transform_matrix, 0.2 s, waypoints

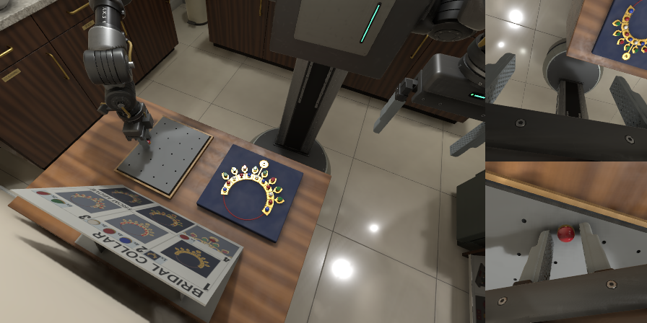R 504 -461 35, -1 0 -100, -90 -44 1, 32. L 500 179 382, 0 0 -100, 0 -100 0, 110. Base. Camera 826 -6 679, -49 -17 -85, -37 93 3
right matrix: 0.439 -0.899 -0.006 0.504 -0.899 -0.439 -0.003 -0.461 0.000 0.007 -1.000 0.035; gripper: 0.032
left matrix: 1.000 0.000 -0.002 0.500 0.000 -1.000 0.001 0.179 -0.002 -0.001 -1.000 0.382; gripper: 0.110
base: 0.000 0.000 0.000

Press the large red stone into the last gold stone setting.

right matrix: 0.438 -0.899 -0.004 0.504 -0.899 -0.438 -0.003 -0.461 0.001 0.005 -1.000 0.032
left matrix: 1.000 0.000 -0.002 0.500 0.000 -1.000 0.000 0.180 -0.002 0.000 -1.000 0.382
